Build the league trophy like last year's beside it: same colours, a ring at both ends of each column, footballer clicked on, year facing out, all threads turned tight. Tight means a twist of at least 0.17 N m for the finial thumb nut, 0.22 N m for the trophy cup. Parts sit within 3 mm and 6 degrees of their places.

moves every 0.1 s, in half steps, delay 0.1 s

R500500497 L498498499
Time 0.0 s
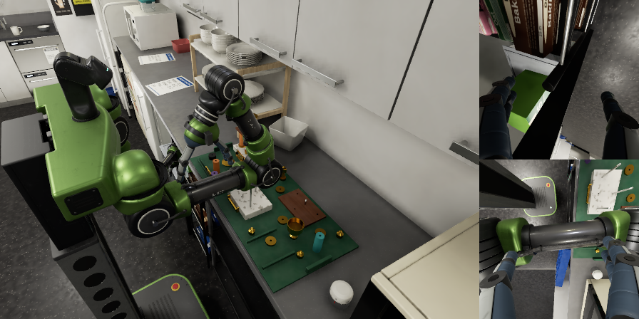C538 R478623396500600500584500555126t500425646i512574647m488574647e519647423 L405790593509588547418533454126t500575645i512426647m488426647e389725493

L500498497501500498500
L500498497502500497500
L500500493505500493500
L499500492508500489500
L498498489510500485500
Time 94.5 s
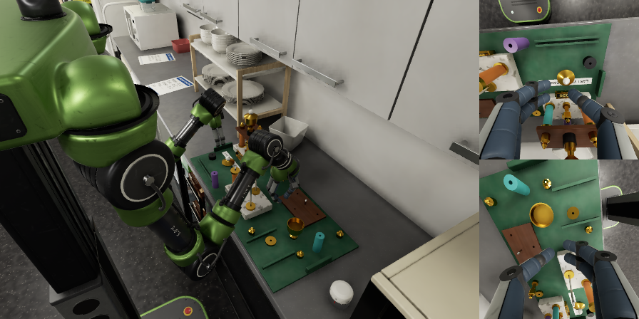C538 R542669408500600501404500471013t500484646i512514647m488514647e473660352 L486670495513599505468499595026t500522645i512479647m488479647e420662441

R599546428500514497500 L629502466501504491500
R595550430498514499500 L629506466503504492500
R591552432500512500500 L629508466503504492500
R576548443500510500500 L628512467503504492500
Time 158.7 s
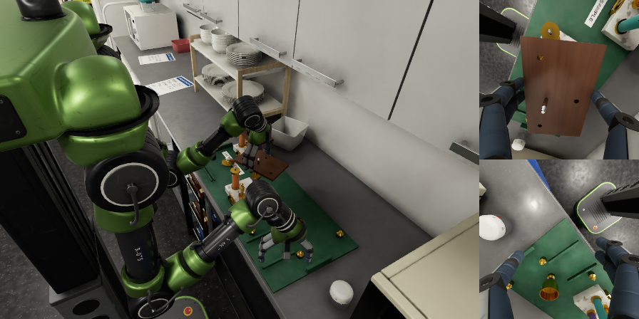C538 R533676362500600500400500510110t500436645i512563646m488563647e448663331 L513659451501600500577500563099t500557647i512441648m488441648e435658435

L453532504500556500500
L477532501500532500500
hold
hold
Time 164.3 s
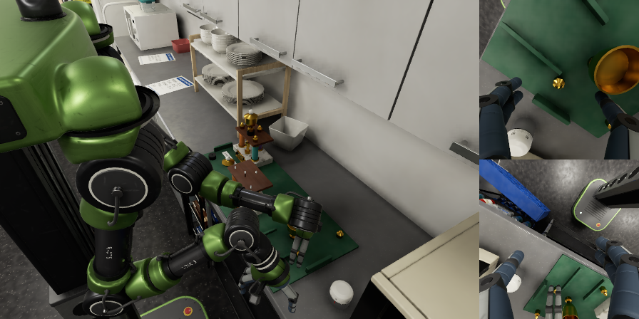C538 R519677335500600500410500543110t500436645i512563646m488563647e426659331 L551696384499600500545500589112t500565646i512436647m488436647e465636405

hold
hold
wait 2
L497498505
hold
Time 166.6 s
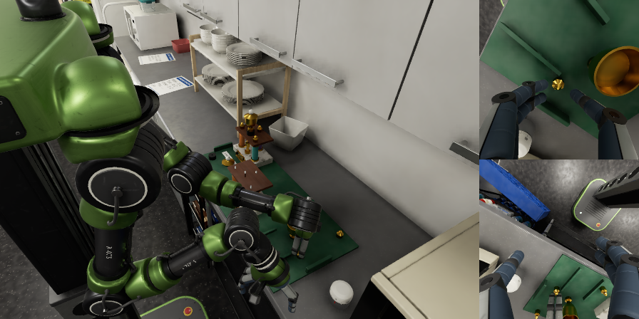C538 R519677335500600500410500543110t500436645i512563646m488563647e426659331 L551696385499600500545500589032t500525646i512476647m488475647e465636405

L497510500t500493498i500506499m500506499
L497534500t500500499i500501500m500502500
L499550502t500502500
L496550502501500498500t500503501
L498534503
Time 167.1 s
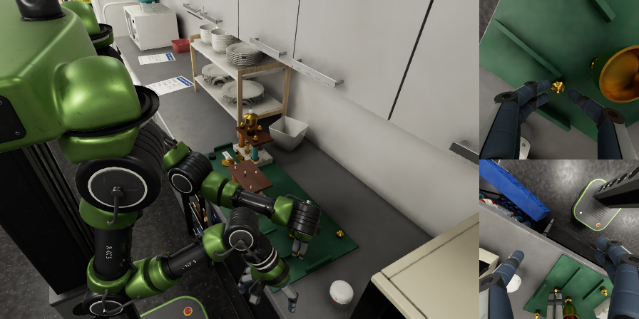C538 R519677335500600500410500543110t500436645i512563646m488563647e426659331 L551702385499600500545500589028t500523645i512478646m488477647e466635405

L496518502
hold
L497500500
hold
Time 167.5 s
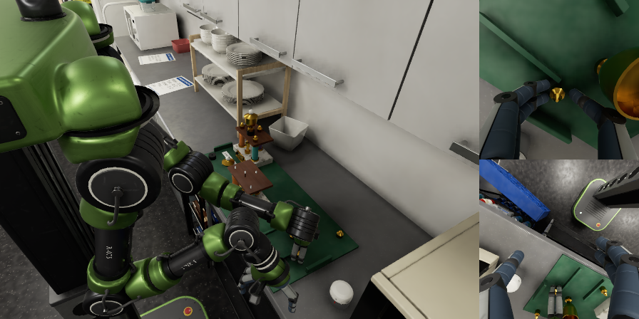C538 R519677335500600500410500543110t500436645i512563646m488563647e426659331 L551705385500600501545499589029t500524645i512478647m488477647e465635405

hold
Lt500496500i500504500m500505500
Lt500495500i500505500m500506500
hold
Lt500495500i500505500m500506500
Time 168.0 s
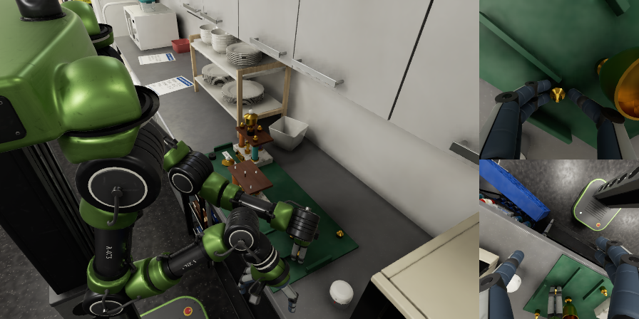C538 R519677335500600500410500543110t500436645i512563646m488563647e426659331 L551705385500600501545499589022t500520645i512481647m488481647e466635405

Lt500495500i500505500m500506500
Lt500498500i500505500m500503500
Li500501500m500503499
Lt500494497i500504498m500505497
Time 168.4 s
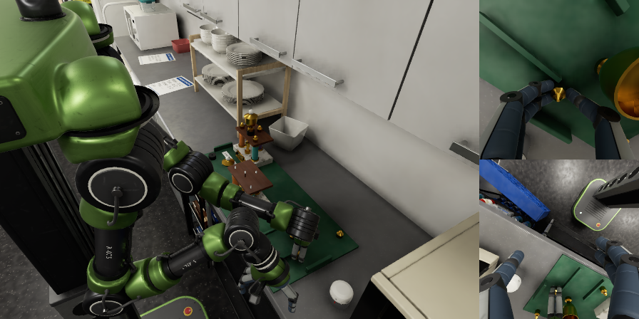C538 R519677335500600500410500543110t500436645i512563646m488563647e426659331 L551705385500600501545499589017t500518646i512484647m488484648e466635405

Lt500489496i500506497m500508497
Lt500488496i500507497m500509497
L497496500i500507497m500509497
L497486500t500490496
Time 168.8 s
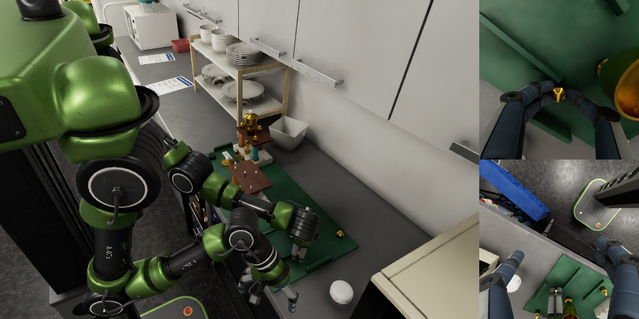C538 R519677335500600500410500543110t500436645i512563646m488563647e426659331 L551705385500600501545499589015t500516645i512484646m488485647e466635405

L497472500i500508497
L496444502
L493420507500504500500
L480398522500508500500
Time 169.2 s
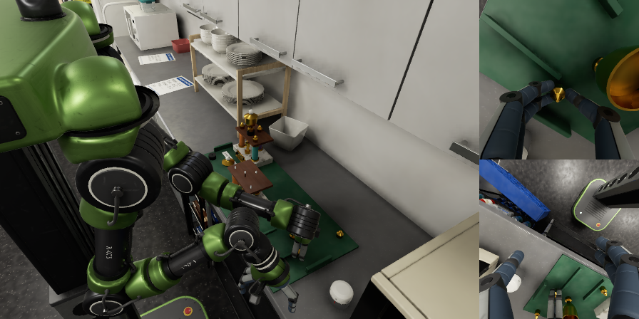C538 R519677335500600500410500543110t500436645i512563646m488563647e426659331 L551700385500600501545499589015t500516645i512484646m488485647e464636405

L464390541500512500500
L445398562500516500500
L432412577500518500500
L421426589500520500500
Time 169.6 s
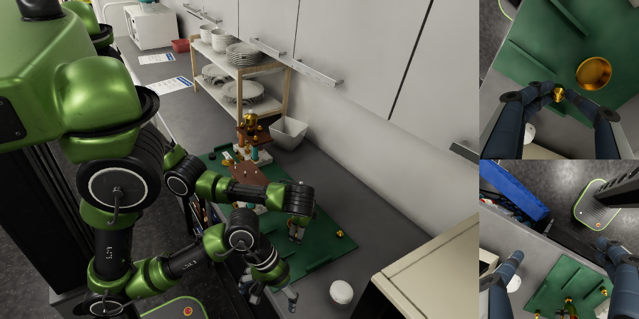C538 R519677335500600500410500543110t500436645i512563646m488563647e426659331 L546682392501600500552499586015t500516645i512484646m488485647e457644411

L418438596502520501500
L414446599502520501500
L415454601502518501500
L412460602502518501500
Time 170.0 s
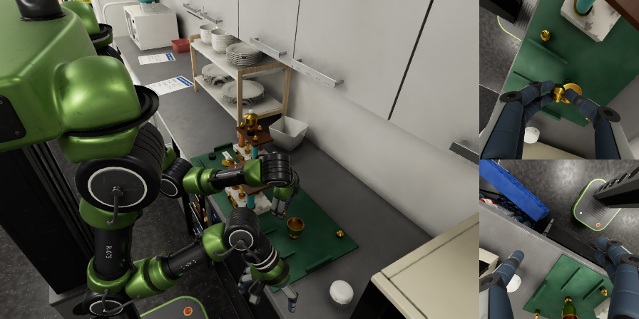C538 R519677335500600500410500543110t500436645i512563646m488563647e426659331 L531671409501600500562499579014t500516645i512484646m488485647e445653419

L411464604502520501500
L412470602502522501500
L418476596502522501500
L436488575502518501500
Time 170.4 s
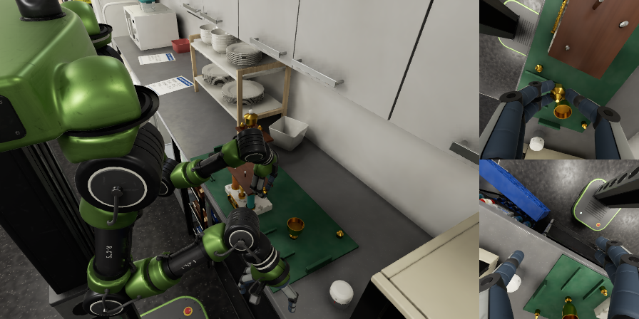C538 R519677335500600500410500543110t500436645i512563646m488563647e426659331 L517666426501600501571499571014t500516645i512484646m488485647e434659427

L456500550500514500500
L476504524500510500500
L488504511
hold
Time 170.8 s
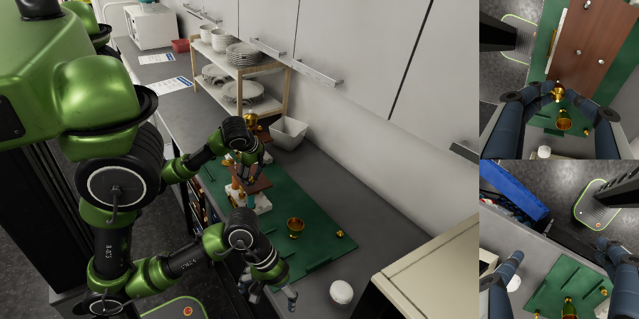C538 R519677335500600500410500543110t500436645i512563646m488563647e426659331 L511666433501600500575499566014t500516645i512484646m488485647e428660430

L497500500
hold
hold
R503494507t500509500i500491500m500491500 L498512499499500502500
R512490518501498498500t500513500i500487500m500488500 L498524499497500500500
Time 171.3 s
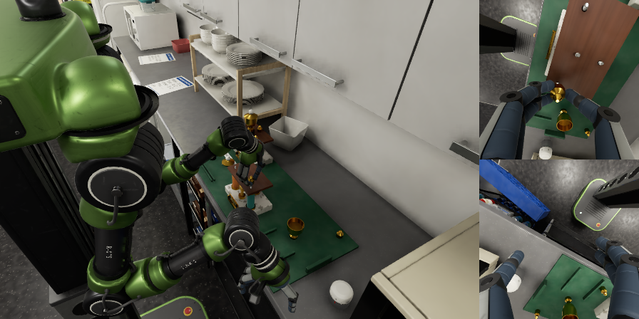C538 R519677335500600500410500543110t500436645i512563646m488563647e427659331 L511666433501600501576499565014t500516645i512484646m488485647e428660430

R533490537501494498500t500512500i500487500m500488500 L500530500
R552494555500490500500t500512500i500488500m500488500 L499526502
R572498572500488500500t500512500i500487500m500488500 L497516500
R585502584500488500500t500512500i500487500m500488500 L497508500
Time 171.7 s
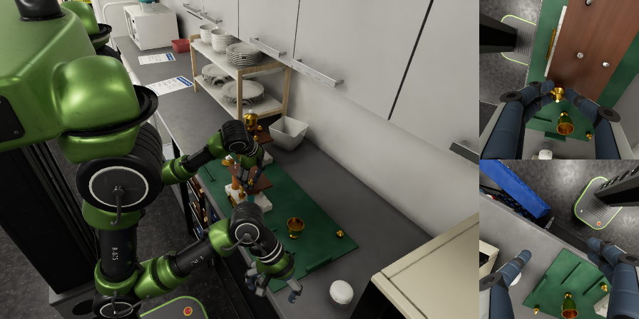C538 R527675343500600500408500539076t500453645i512546646m488546647e437662330 L511671433500600499576500565014t500516645i512484646m488485647e425661430

R592506591500486500500t500512500i500488500m500488500
R593508594500486500500t500512500i500488500m500488500
R592510596501486498500t500512500i500488500m500488500
R592512596501486498500t500512500i500488500m500488500
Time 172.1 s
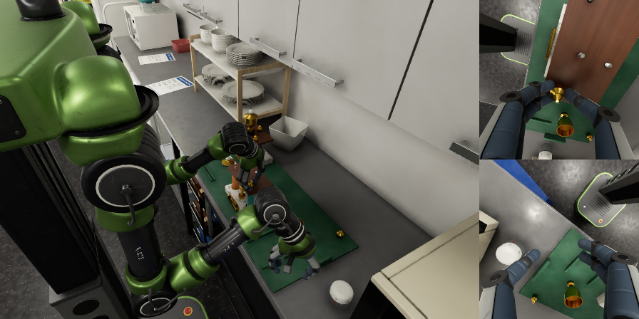C538 R540677356500600499405500532051t500466645i512533646m488534647e456664335 L511672433500600499576500565014t500516645i512484646m488485647e425661430

R593514594501486498500t500504500i500497500m500497500
R591516593503486500500t500514496i500490498m500489498
R591518593503486500500t500501500i500499500m500499500
R591520593501486498500t500512497i500491498m500491498
